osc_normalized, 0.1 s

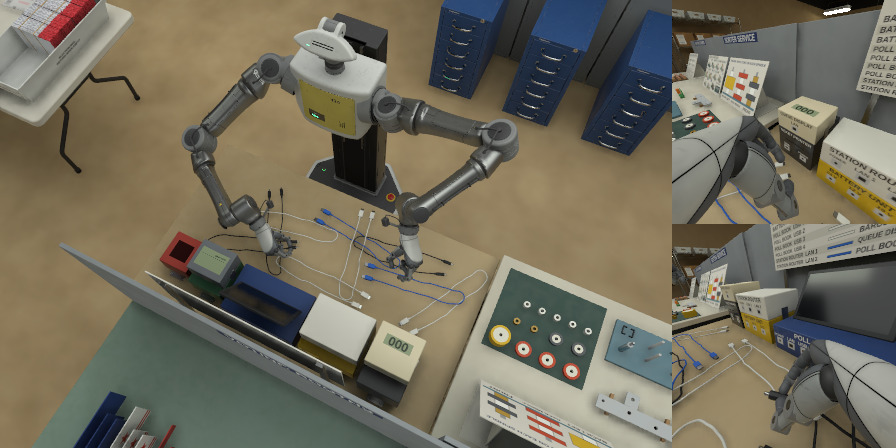R 577 66 57, -32 56 -77, 86 50 0, 0, tips 17 37 122, 20 57 124, 7 49 67, -11 47 60. L 549 465 223, 46 -27 -85, -50 -87 1, 15, tips 16 -29 122, 18 -73 124, 7 -47 80, -11 -44 71. Base. Camera 1118 635 1838, -36 -24 -90, -46 89 -5

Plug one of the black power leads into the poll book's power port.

[0.000, -0.002, 0.041, 0.000, 0.000, 0.000, 1.00, 0.003, 0.021, -0.015, 0.005, -0.014, -0.019, 0.000, 0.000, 0.000, 0.000, 0.000, 0.000, 0.000, 0.000, 0.000, 0.000, 0.000, 0.000, 0.71, 0.000, 0.000, 0.000, 0.000, 0.000, 0.000, 0.000, 0.000, 0.000, 0.000, 0.000, 0.000, 0.000, 0.000, 0.000]
